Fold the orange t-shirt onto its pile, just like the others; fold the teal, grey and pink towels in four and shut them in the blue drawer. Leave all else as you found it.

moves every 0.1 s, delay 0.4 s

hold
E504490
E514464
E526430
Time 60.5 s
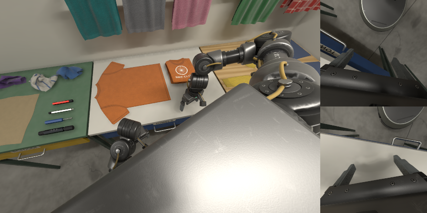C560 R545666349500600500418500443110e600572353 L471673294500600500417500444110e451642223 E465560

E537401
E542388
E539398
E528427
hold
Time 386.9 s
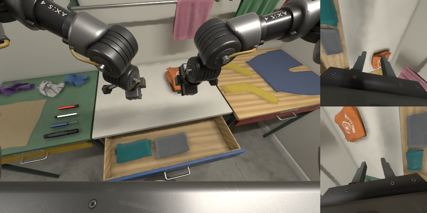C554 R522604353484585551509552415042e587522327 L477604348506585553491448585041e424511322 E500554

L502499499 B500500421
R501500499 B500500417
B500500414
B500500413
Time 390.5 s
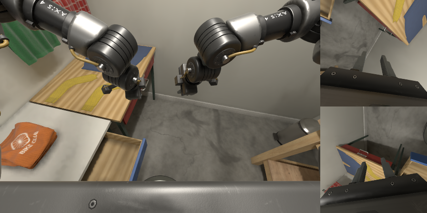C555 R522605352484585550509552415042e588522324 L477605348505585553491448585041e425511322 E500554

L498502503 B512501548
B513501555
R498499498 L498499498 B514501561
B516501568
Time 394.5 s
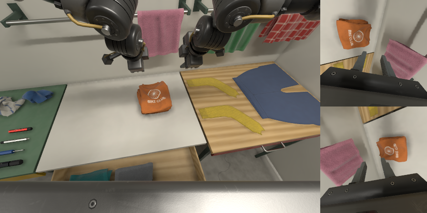C554 R524583371482578560510562422042e595515321 L480583365503578562490438578041e424502319 E500554

R500477539507499501500 L502477538507499501500
R500479540506499501500 L501479539506499501500
R500481540506499501500 L501481539506499501500
R500482542505499501500 L501482540506499501500
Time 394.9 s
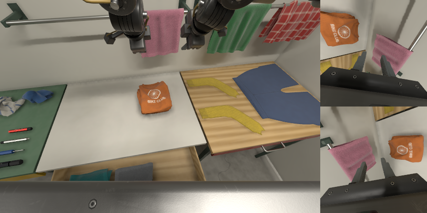C554 R525569388480571567510570429042e595512319 L482569381501571570490430571041e426499317 E500554

R499484542506499501500e484502506 L501483540506500501500e514505504
R498485543506499501500 L500485542506500501500e516506505
R498486544506499501500 L499486543506499500500
R497488545505499501500 L499489543505499500500
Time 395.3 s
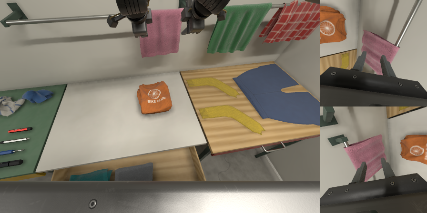C554 R526561403478566572510575435042e593513320 L482561397499566575490425565041e430499318 E500554

R497492542505500501500 L499491541505499501500
R498495528 L499494528
L501498511502500500500
R500498500501500500500
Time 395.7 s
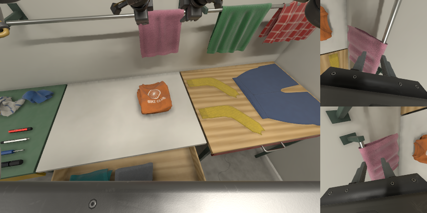C554 R525555421476560576510580440042e586514323 L482555414498560580490420560041e436502320 E500554

hold
hold
hold
hold
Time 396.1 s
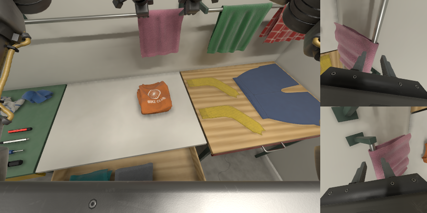C554 R525553430476557578510582443042e578517325 L482553423497557582490418557041e442507321 E500554

R500502502 L500502503
R500501501
hold
hold
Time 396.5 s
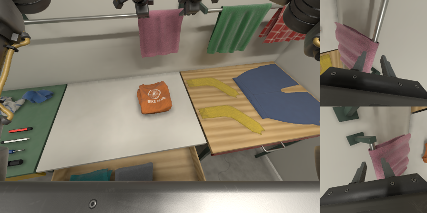C554 R525553430476557579510582444042e578517326 L482553423497557582490418556041e442507322 E500554

R497507509 L498507509
R495514519 L496513518
R495516521 L495516521
R496512517 L496512517
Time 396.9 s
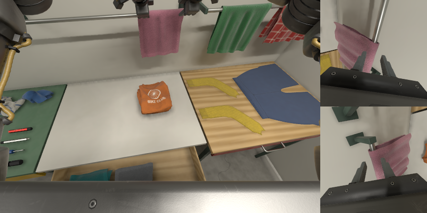C554 R525553431476557579510582444042e578517326 L482553423497557582490418557041e442507322 E500554

R497508511 L497509512
R499505507500500500496 L499505507501500500496
R500503503 L500503503
R500503501 L500503500500500500496
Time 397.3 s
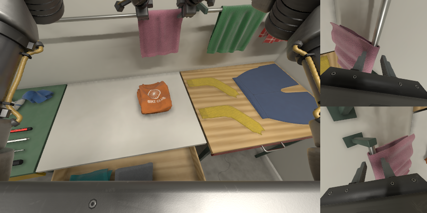C554 R524557436476557578510582443042e572521328 L481557428497557582490418557041e444512324 E500554

R500503500501500500496 L500503500500500500496
R500503499 L500503499500500500496
R500502499500500500496 L500502499500500500496
L500500499500500500496
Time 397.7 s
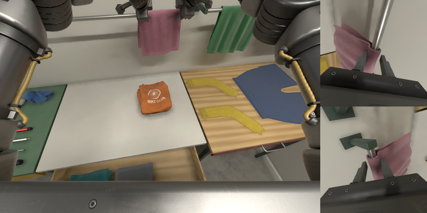C554 R523560440476557578510582443038e566525329 L481560432497557582490418556035e446516326 E500554

R500499499500500500497
L500500500500500500496
R500500500500500500496
L500500499500500500496
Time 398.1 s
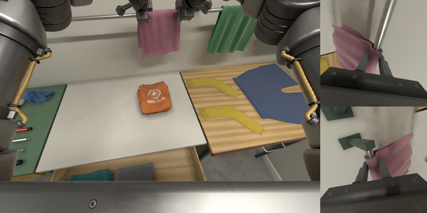C554 R523561439476557578510582443030e568525329 L481561432497557582490418556028e445516326 E500554

R500500499500500500496
hold
R500500499500500500496
L500500500500500500496
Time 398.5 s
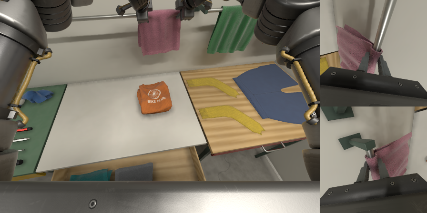C554 R523561439476557579510582444025e568525329 L481561432497557582490418556023e446516326 E500554

hold
hold
hold
hold
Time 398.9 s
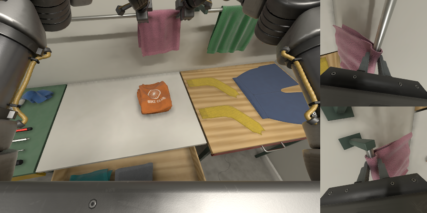C554 R523561439476557579510582444023e568525329 L481561432497557582490418556023e445516326 E500554

hold
hold
hold
hold
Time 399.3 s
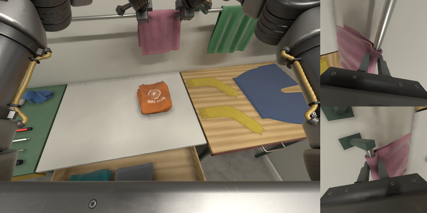C554 R523561439476557579510582444023e568525329 L481561432497557582490418556023e445516326 E500554

hold
hold
hold
R501499498 L501499498
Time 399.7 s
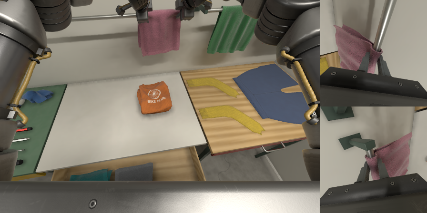C554 R523561439476557579510582444023e568525329 L481561432497557582490418556023e445516326 E500554

R501498496 L501498496
R501497495 L501497495
R501496493 L502496493
R501496493 L502495493
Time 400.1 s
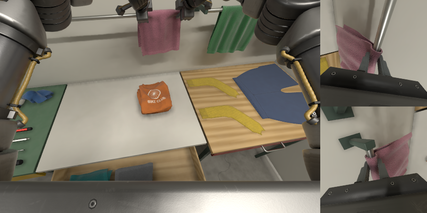C554 R523561439476557579510582444023e568525329 L481561432497557582490418556023e445516326 E500554

R501496493 L502495493
R501496493 L501495493
R501496493
L501496494
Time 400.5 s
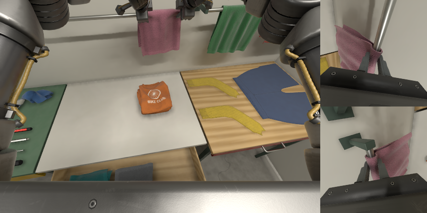C554 R523561438476557579510582444023e570524328 L481561430497557582490418556023e445515325 E500554

R501496493 L502495493
R501496493 L502495493
R501496492 L502495492
R502496492 L502495492
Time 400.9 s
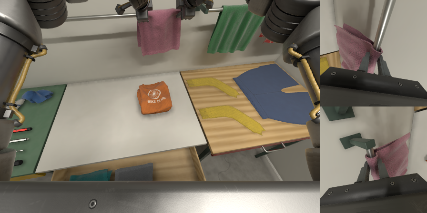C554 R523560437476557579510582444023e571523328 L481560430497557582490418556023e444514324 E500554

R502496492 L502495492
R502496493 L501495493
R501498495499500500496 L501497495500500500496
R500500499499500500496 L500500500499500500496e502496498
